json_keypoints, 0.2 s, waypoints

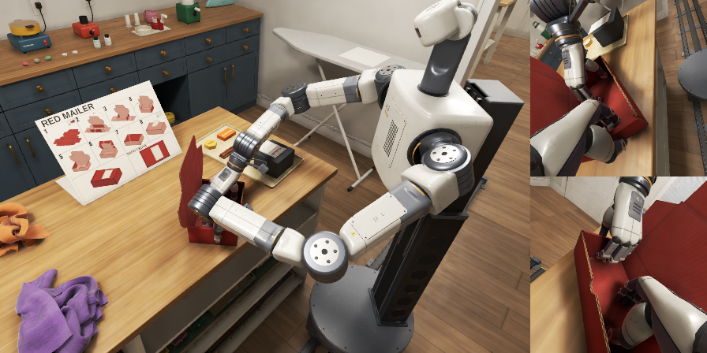R 594 -14 837, 0 0 -100, 74 67 0, 49, tips 15 16 124, 21 79 125, 4 80 125, -12 80 122, -28 82 110. L 601 136 851, 2 17 -99, 6 98 17, 11, tips 16 -37 123, 21 -63 124, 5 -63 124, -12 -62 121, -28 -62 109. Base. Camera 512 856 1683, -4 -77 -63, -100 1 5
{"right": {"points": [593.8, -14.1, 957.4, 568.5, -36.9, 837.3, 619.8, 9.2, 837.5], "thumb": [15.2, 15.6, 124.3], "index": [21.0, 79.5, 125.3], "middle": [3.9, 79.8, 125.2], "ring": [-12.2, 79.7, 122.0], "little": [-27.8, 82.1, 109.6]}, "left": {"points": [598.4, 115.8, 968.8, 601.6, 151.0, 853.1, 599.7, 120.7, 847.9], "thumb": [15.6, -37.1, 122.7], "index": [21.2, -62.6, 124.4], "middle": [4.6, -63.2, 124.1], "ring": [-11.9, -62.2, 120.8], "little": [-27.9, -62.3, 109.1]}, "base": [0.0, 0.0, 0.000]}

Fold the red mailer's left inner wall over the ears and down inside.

{"right": {"points": [592.4, -16.9, 942.9, 563.4, -42.9, 822.8, 622.0, 9.7, 823.0], "thumb": [17.1, 6.5, 124.6], "index": [21.3, 79.1, 125.3], "middle": [4.0, 80.0, 125.4], "ring": [-12.2, 79.9, 122.0], "little": [-27.7, 82.1, 109.6]}, "left": {"points": [600.6, 116.2, 964.2, 602.8, 146.7, 847.8, 601.6, 126.8, 844.3], "thumb": [16.6, -55.5, 114.7], "index": [20.3, -51.3, 120.5], "middle": [4.5, -57.5, 122.2], "ring": [-11.7, -59.9, 120.2]}, "base": [0.0, 0.0, -0.001]}
